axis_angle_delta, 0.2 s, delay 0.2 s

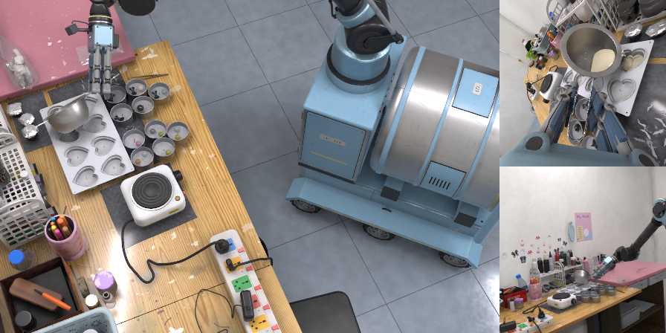R 854 509 109, -31 79 -52, 57 -28 -77, 28. Camera 92 1359 1554, 18 -47 -87, -92 -38 2

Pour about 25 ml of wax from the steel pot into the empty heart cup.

position: -0.1 0.0 0.1; rotation: -0.58 -0.82 -0.02 1.1; gripper: 0.0
